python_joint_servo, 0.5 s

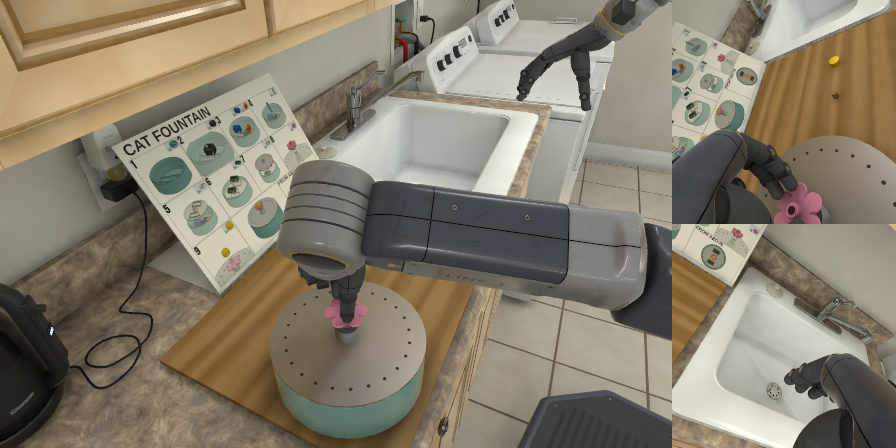R joints 28 108 -77 119 -105 93 -89, 403 -51 1145, 0 0 -100, 100 0 0, 96, tips 15 -12 123, 21 106 124, 4 106 125, -13 107 122, -28 104 102. L joints 82 85 -80 54 116 -85 -74, 446 539 1059, 1 0 -100, -70 71 0, 24, tips 15 -27 124, 23 -66 125, 6 -67 125, -10 -41 66, -21 -39 60. Torso joints 639. Base. Camera 197 817 1441, 55 -60 -58, -76 -64 -6
right.servo_j([0.496, 1.887, -1.342, 2.075, -1.834, 1.632, -1.552])
right.gripper.move(0.096)
right.move_thumb(0.015, -0.012, 0.123)
right.move_index(0.021, 0.106, 0.124)
right.move_middle(0.004, 0.106, 0.125)
right.move_ring(-0.013, 0.107, 0.122)
right.move_little(-0.028, 0.104, 0.102)
left.servo_j([1.427, 1.492, -1.392, 0.951, 2.026, -1.476, -1.287])
left.gripper.move(0.024)
left.move_thumb(0.015, -0.027, 0.124)
left.move_index(0.023, -0.066, 0.125)
left.move_middle(0.006, -0.067, 0.125)
left.move_ring(-0.010, -0.041, 0.066)
left.move_little(-0.021, -0.039, 0.060)
torso.move(0.639)
base.move(0.000, 0.000, 0.000)

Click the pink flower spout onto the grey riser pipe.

right.servo_j([0.500, 1.889, -1.337, 2.081, -1.832, 1.634, -1.550])
left.servo_j([1.441, 1.518, -1.380, 1.026, 2.029, -1.475, -1.212])
left.gripper.move(0.050)
left.move_thumb(0.015, -0.014, 0.125)
left.move_index(0.024, -0.074, 0.126)
left.move_middle(0.007, -0.078, 0.126)
left.move_little(-0.021, -0.039, 0.059)
